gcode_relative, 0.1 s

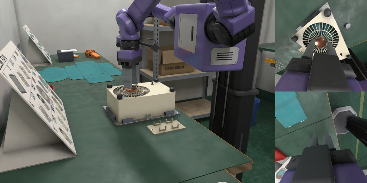R 356 -240 918, 0 0 -100, -100 -2 0, 26. L 391 153 916, 0 0 -100, -55 -84 0, 44. Base. Camera 508 963 1163, -16 -93 -32, -98 17 -1

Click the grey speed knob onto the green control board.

T2 G91 G1 X-0.7 Y-14.5 Z0.7 A-0.1 B0.0 C-5.1 S39.5
